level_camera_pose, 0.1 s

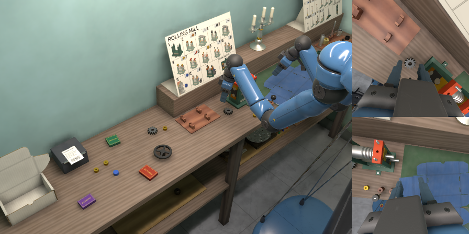R 533 1056 1547, -29 90 33, 55 -13 82, 42. L 251 1116 1401, -9 99 12, 35 -8 93, 42. Base. Camera 1224, 1 67 74, 100 -1 0
R633764637471590533555487582042 L563779600491599512535492593042 B500500500

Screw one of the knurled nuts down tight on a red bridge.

R643771637476593529545484588042 L561784597494599508521493598042
